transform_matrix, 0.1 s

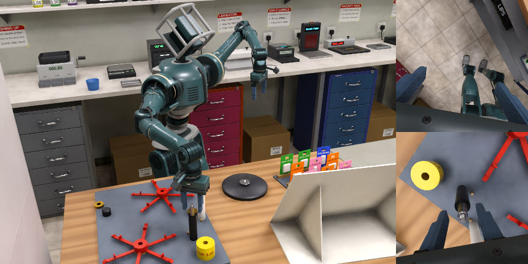R 478 -618 141, -1 0 -100, -98 -22 1, 44. L 328 257 244, 0 0 -100, 0 -100 0, 110. Base. Camera 1074 -1483 907, -49 76 -42, 85 53 -3
right matrix: 0.220 -0.975 -0.010 0.478 -0.975 -0.220 0.002 -0.618 -0.004 0.009 -1.000 0.141; gripper: 0.044
left matrix: 1.000 0.000 0.000 0.328 0.000 -1.000 0.000 0.257 0.000 0.000 -1.000 0.244; gripper: 0.110
base: 0.000 0.000 0.000

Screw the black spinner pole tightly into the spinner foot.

right matrix: 0.220 -0.975 -0.008 0.477 -0.975 -0.220 0.002 -0.619 -0.003 0.008 -1.000 0.103
